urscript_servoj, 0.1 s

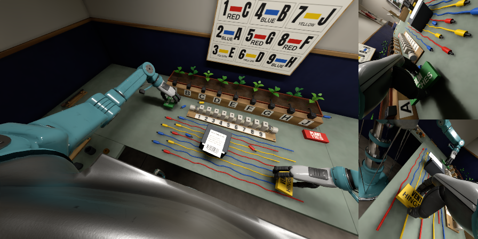R joints 19 80 -45 106 111 -51 -77, 314 -343 45, 1 0 -100, 15 99 0, 45, tips 16 16 124, 21 76 125, 4 75 125. L joints 49 27 -31 54 77 -75 -94, 564 251 45, 26 0 -97, 0 100 0, 53, tips 15 -13 124, 21 -80 125, 4 -81 125. Torso joints 472. Base. Head 20 54. Camera 93 25 569, 55 20 -81, 34 -94 0
servoj([0.3251, 1.3877, -0.7813, 1.8556, 1.9342, -0.8912, -1.3421]) # right
rq_move(137) # right
set_thumb([0.016, 0.016, 0.124]) # right
set_index([0.021, 0.076, 0.125]) # right
set_middle([0.004, 0.075, 0.125]) # right
servoj([0.8533, 0.4777, -0.5457, 0.9465, 1.3420, -1.3176, -1.6331]) # left
rq_move(115) # left
set_thumb([0.015, -0.013, 0.124]) # left
set_index([0.021, -0.080, 0.125]) # left
set_middle([0.004, -0.081, 0.125]) # left
set_torso([0.472])
set_base([0.000, 0.000, 0.0000])
set_head([0.3501, 0.9492])

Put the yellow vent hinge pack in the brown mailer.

servoj([0.3263, 1.3921, -0.7788, 1.8600, 1.9387, -0.8946, -1.3402]) # right
rq_move(176) # right
set_thumb([0.017, 0.034, 0.121]) # right
set_index([0.020, 0.064, 0.123]) # right
set_middle([0.005, 0.067, 0.123]) # right
servoj([0.8533, 0.4791, -0.5451, 0.9525, 1.3426, -1.3213, -1.6271]) # left
rq_move(154) # left
set_thumb([0.016, -0.032, 0.122]) # left
set_index([0.021, -0.068, 0.123]) # left
set_middle([0.004, -0.073, 0.124]) # left
set_base([0.000, 0.000, -0.0001])
